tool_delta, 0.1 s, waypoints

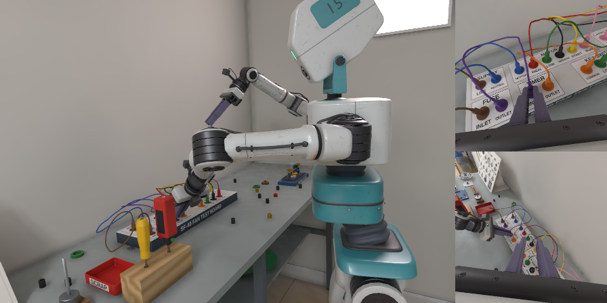R -78 89 1272, -67 71 -23, -33 0 95, 24. L -212 408 1086, -48 71 51, 73 0 68, 11. Base. Camera 1324, -1 17 99, 100 6 0

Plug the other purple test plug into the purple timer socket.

R499499500500500500500 L503500497500500500513 B500500500
